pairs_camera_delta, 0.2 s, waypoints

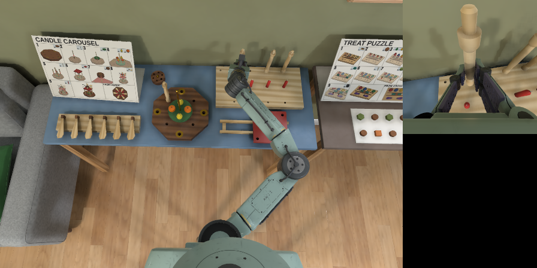R 176 -321 1278, 17 -57 80, 98 20 -7, 17. Base. Camera 1236, 0 -33 -94

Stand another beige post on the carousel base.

position x=-64 y=+29 z=-17 rotation rx=-0.5 ry=-2.7 rz=-7.5 grip=-8 | base forward=+0 left=+0 turn_left=+0.0
